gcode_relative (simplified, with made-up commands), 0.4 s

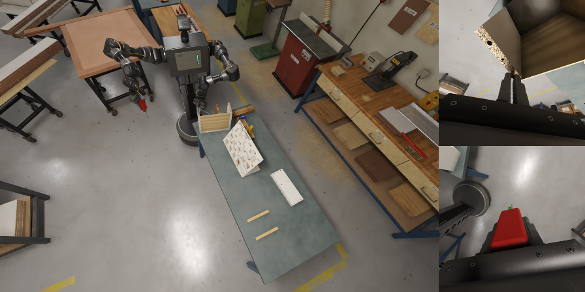R 504 -425 508, 0 0 -100, 72 -69 0, 42. L 495 -8 291, 23 -25 -94, 75 66 1, 6. Base. Camera 1526 -146 1575, -45 16 -88, 26 96 4

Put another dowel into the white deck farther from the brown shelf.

T1 G91 G1 X0.0 Y0.0 Z0.0 A0.0 B0.0 C0.0 S32.3
T2 G91 G1 X-0.4 Y-0.1 Z-9.6 A0.0 B0.0 C0.0 S0.1
